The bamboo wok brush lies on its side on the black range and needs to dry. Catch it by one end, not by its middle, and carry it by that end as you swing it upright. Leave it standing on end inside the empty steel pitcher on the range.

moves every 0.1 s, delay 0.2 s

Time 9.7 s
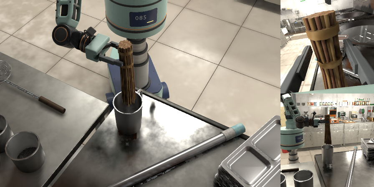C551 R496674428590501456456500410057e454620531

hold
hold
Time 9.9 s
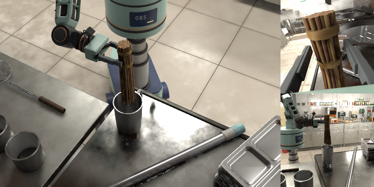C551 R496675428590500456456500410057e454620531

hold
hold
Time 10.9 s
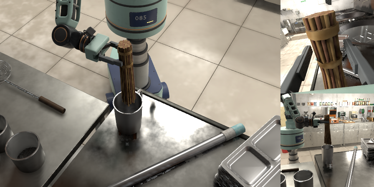C551 R496675428590501456456500410057e454620531

R500551500
R501559501
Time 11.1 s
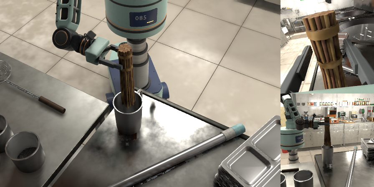C551 R496682428590502456456500410057e453624529

R501563502501500500500
R500558503
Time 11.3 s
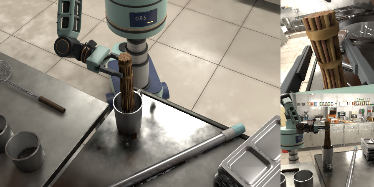C551 R497693428590502456456500410057e452631526

R498552501
R498540499
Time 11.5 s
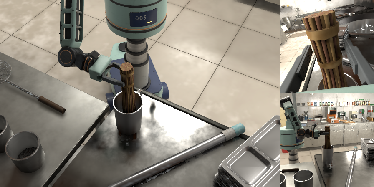C551 R497704429590502457457501410057e452639523

R498529500
R498517501
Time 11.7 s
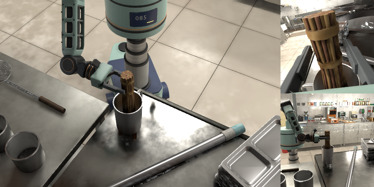C551 R497713428590502456456501410057e451645522

R499510501
R502504500
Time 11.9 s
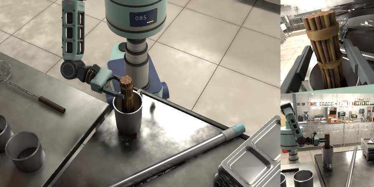C551 R496717429590502456456501410057e450649521

R503501500
hold
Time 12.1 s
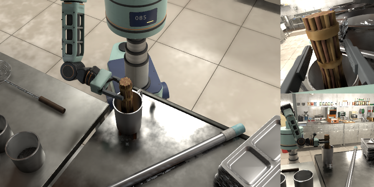C551 R496718428590503456456501410057e450650521

hold
hold
